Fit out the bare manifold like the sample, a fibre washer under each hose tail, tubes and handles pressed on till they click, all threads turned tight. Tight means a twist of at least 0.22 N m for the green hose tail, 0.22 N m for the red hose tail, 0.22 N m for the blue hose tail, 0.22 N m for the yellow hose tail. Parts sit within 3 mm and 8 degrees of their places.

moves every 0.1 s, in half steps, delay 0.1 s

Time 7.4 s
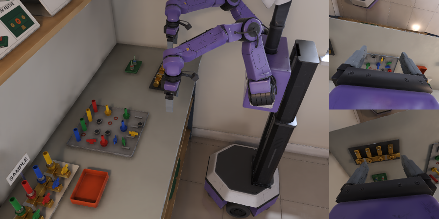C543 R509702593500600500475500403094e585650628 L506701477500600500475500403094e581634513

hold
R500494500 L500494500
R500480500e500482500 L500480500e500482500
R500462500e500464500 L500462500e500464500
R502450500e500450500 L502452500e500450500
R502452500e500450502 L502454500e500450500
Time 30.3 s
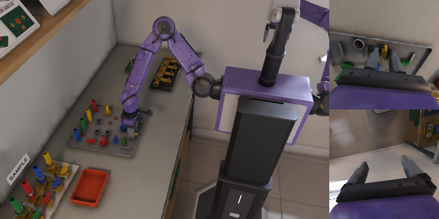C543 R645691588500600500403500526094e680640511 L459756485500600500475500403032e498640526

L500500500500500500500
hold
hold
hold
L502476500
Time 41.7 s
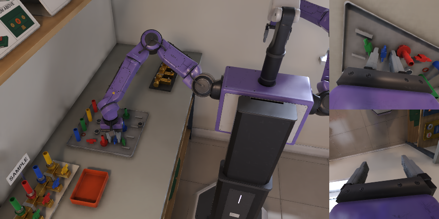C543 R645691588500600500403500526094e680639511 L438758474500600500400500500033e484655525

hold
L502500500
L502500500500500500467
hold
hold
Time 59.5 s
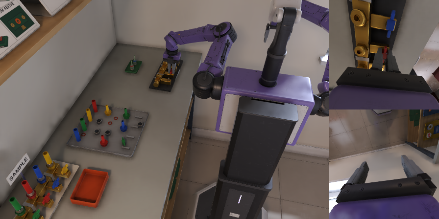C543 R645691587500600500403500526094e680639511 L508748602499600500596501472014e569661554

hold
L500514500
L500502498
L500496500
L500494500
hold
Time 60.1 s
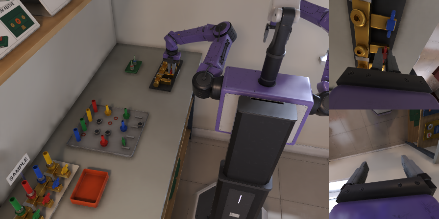C543 R645691588500600500403500526094e680640511 L508748602499600500596500472014e569660553

hold
hold
L500494500500500500516
hold
hold
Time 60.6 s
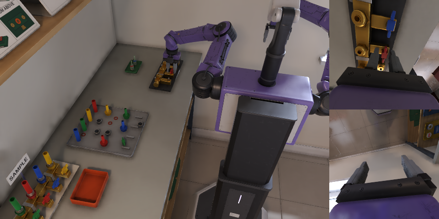C543 R645691588500600500403500526094e680639511 L508748602499600500596501472030e569660553

hold
L500498498
L497480496
L492458491500498500500e500484492
L472448473500496500500e498476488
L452452450500492500500e488472490
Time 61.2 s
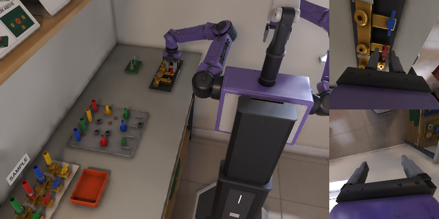C543 R645691588500600500403500526094e680639511 L508744601499600500596500472030e569658552

L432462430500488500500e477472494
L419472416500486500500e469476500
L415482408500486500500e464480503
L416486404498486500500e460482506
L422490401498486500500e456484506
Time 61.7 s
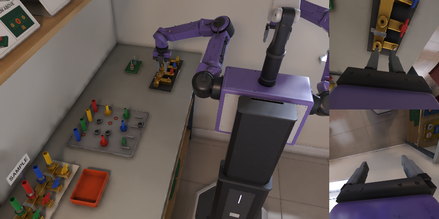C543 R645691588500600500403500526094e680640511 L492735585500600500598500481030e564652551

L424492399498484500500e454486507
L427496396500484500500e450488506
L431498393500486500500e446490504
L434498390500486500500e444492505
L438500390498486502500e440494503
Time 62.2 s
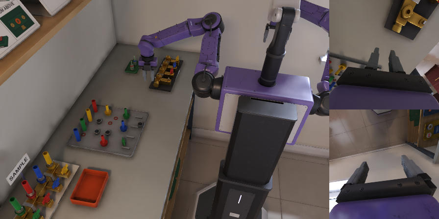C543 R645691588500600500403500526094e680640511 L475734561500600500600500493030e552648552

L442500387498484502500e435494502
L446502386498484500500e431496499
L449504384500484500500e426498498
L453506381500486500500e424500494
L459506380500484502500e422500488
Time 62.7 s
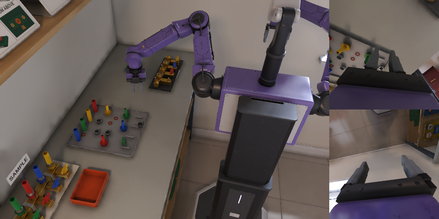C543 R645691588500600500403500526094e680640511 L461734534500600500600500506030e536646552

L462506379498484502500e422502484
L466506378498484500500e417506479
L470506377498486500500e414508474
L472508377500486500500e412510468
L476510376500486502500e413514462
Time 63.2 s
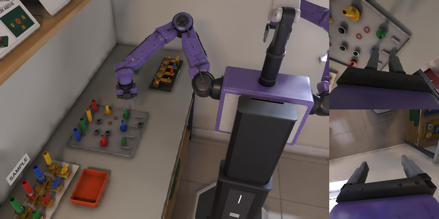C543 R645691588500600500403500526094e680639511 L453736506500600500598500518030e516647548

L481512379498486502500
L486512387498486500500
L489512402498490500500
L493512422500492500500
L494518448
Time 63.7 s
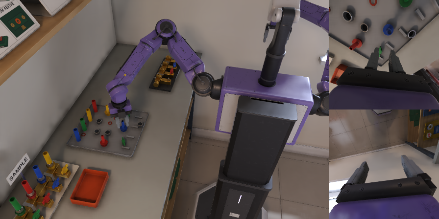C543 R645691587500600500403500526094e680640511 L449738479500600501596500529030e497650538

L496522470498496502500
L500516488
hold
L500500500500500500500
hold
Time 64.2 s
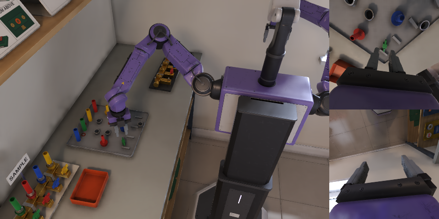C543 R645691588500600500403500526094e680640511 L448742471499600500595501531030e492652534

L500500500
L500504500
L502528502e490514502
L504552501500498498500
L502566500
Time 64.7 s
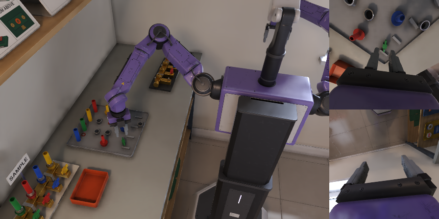C543 R645691587500600500403500526094e680639511 L448744471500600500595500531030e491653534

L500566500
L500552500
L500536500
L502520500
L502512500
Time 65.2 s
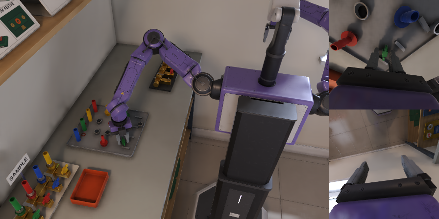C543 R645691587500600500403500526094e680639511 L448757471501600500595499532030e486658531

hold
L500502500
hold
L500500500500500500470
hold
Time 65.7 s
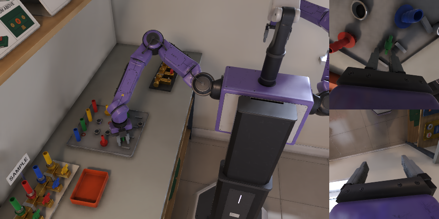C543 R645691588500600500403500526094e680639511 L448759471500600500595500532030e486658531

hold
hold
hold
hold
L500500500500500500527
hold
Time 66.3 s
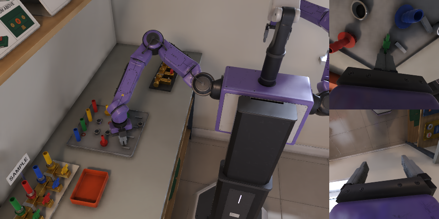C543 R645691588500600500403500526094e680639511 L448759471500600500595500532005e486658531

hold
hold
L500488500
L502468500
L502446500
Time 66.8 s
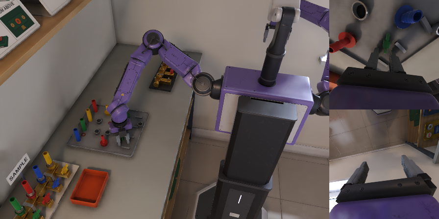C543 R645691588500600500403500526094e680639511 L448758471500600500595500532032e486658531

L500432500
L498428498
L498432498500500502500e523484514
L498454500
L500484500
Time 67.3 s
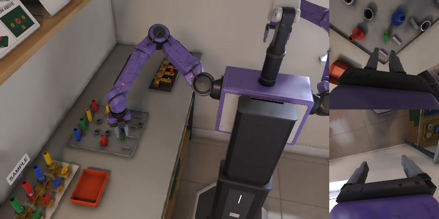C543 R645691587500600500403500526094e680639511 L448742471499600500595500532032e491653534

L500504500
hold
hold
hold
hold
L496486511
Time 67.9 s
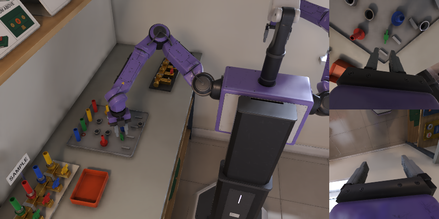C543 R645691588500600500403500526094e680639511 L448742471499600500595500532032e492653534

L492476522
L486478535500498500500
L485494540500496500500
L488512531
L493522516
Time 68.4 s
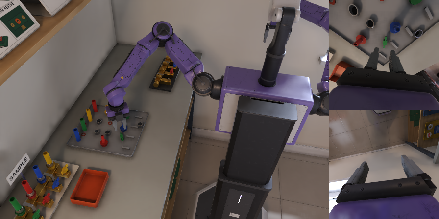C543 R645691588500600500403500526094e680639511 L446739478499600500594501534032e495651536

L499518504
L500510500
hold
hold
hold
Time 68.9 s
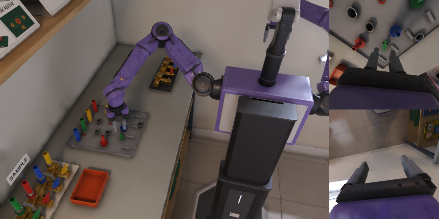C543 R645691587500600500403500526094e680639511 L445742479499600500594500534032e495652537

L502524500500498498500
L504546499
L504560499
L500556500
L500544500
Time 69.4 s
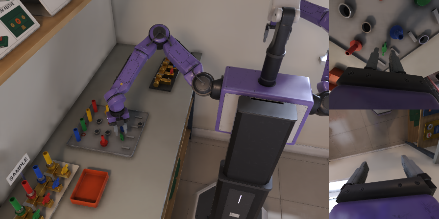C543 R645691588500600500403500526094e680639511 L445750479500600500594500535032e492654536

L500530500e490516500
L500518500
L500512500
hold
hold
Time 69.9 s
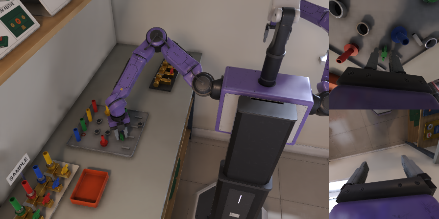C543 R645691588500600500403500526094e680640511 L445756479500600500594500535032e490657535

hold
L502500500500500500468
hold
L500500500
hold
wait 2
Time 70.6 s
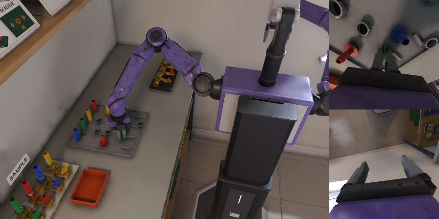C543 R645691588500600500403500526094e680640511 L445757479500600500594500535014e489657535

L500476500
L500452500
L501426506
L503416518500502500500
L506420552500506500500
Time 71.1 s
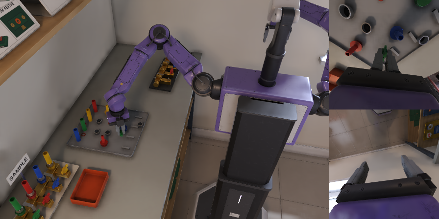C543 R645691587500600500403500526094e680640511 L445747479500600500594500535014e492654536

L508436586500512498500e573472543
L513454611500516498500e582478547
L517468621500518498500e584484543
L523478622502518500500e586486536
L530484623502518500500e585488530
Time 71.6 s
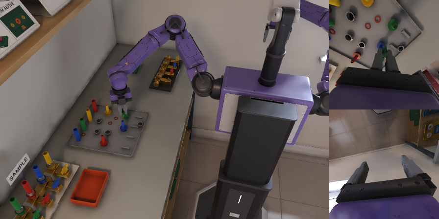C543 R645691588500600500403500526094e680639511 L448734501500600499597500524014e510648545

L536486621502518500500e586490526
L539490621500520500500e583494521
L545494618502520500500e582496515
L549496617502520500500e582498511
L554496614502518500500e579500507
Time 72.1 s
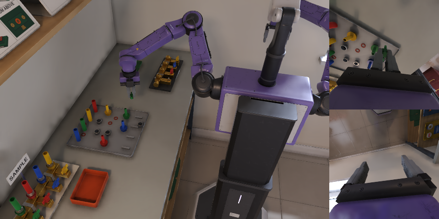C543 R645691588500600500403500526094e680639511 L457732529500600499600500509014e530646551

L560498611502518500500e578502503
L567500607502518500500e577502499
L573502604500520500500e574504494
L576502601500520500500e572506492
L580504599502520498500e569508489
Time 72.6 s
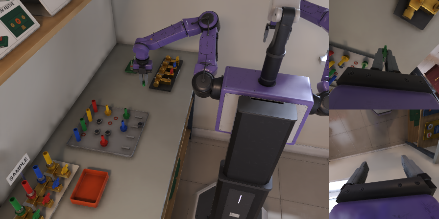C543 R645691588500600500403500526094e680639511 L472732555499600499600501493014e549647552

L585506594502518498500e565508488
L588508589502518498500e562508484
L589508583502516500500e560508482
L586508575502516500500
L575510561500514500500e533494479
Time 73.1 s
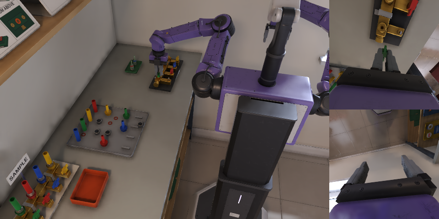C543 R645691588500600500403500526094e680639511 L492733576499600500598501479014e565649549

L560512548500512500500e512482479
L541516531e495476485
L524522518502504498500e486480492
L510520508e483486497
L502516502e485490499
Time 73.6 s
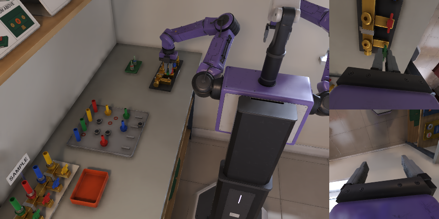C543 R645691587500600500403500526094e680639511 L503737585500600500596500472014e568646545

L500508500e492494500
Le498496498
hold
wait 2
L500510500
L502522502
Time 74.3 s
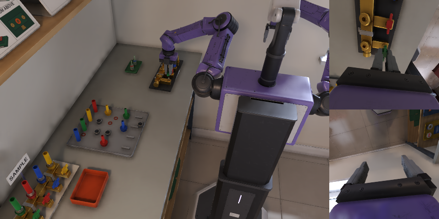C543 R645691588500600500403500526094e680640511 L503739585500600500596500472014e566645545

L502526500
L500522500
L498516500
L500514500
L500516500
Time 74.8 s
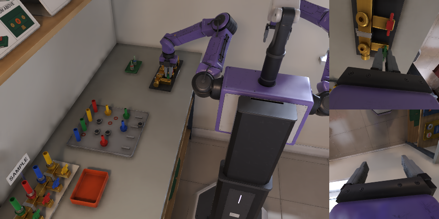C543 R645691588500600500403500526094e680640511 L504744585500600500596500472014e566647547

L500518500
L500522500
L500522500
L500524500
L500528500498500500500
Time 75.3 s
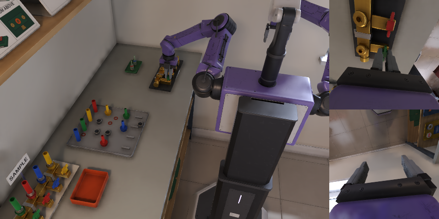C543 R645691587500600500403500526094e680640511 L504746585500600501596501472014e565648548

hold
L500528500
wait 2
L500514500
L500502500
L500496500
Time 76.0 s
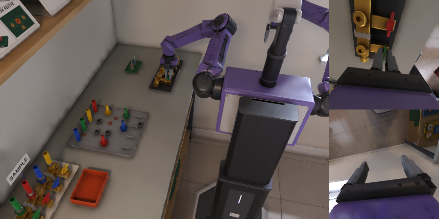C543 R645691587500600500403500526094e680640511 L504746585499600500596501472014e565648548

L500494500e506502499
hold
hold
hold
L500494500500500500516
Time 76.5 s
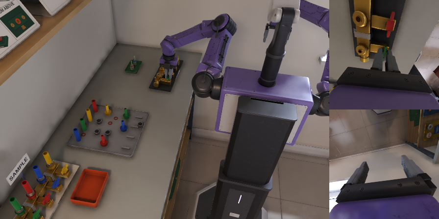C543 R645691588500600500403500526094e679640511 L504746585499600500596501472014e566648548

hold
hold
hold
L500498500
L497480496
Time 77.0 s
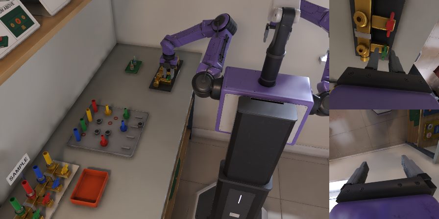C543 R645691588500600500403500526094e680640511 L504745585499600500596501472030e566648548

L490460490500502500500
L472456469500506500500
L449464447500510500500
L427476426500512500500e463478499
L415484419500516500504e454480503
